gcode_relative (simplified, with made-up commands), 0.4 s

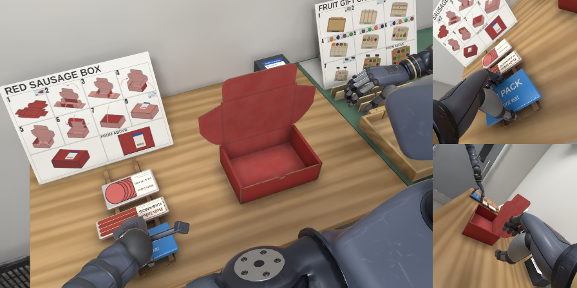R 505 -281 181, 9 49 -87, 15 85 50, 50, tips 15 14 124, 21 79 125, 4 80 125, -13 80 122, -27 82 109. L 388 380 32, 0 0 -100, -100 -7 0, 79, tips 15 -1 126, 21 -95 126, 4 -95 126, -12 -95 122, -28 -93 108. Base. Camera -54 317 832, 65 -20 -74, -34 -94 -4

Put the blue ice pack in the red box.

T2 G91 G1 X9.0 Y-13.8 Z38.7 A0.0 B0.0 C0.0 S64.7
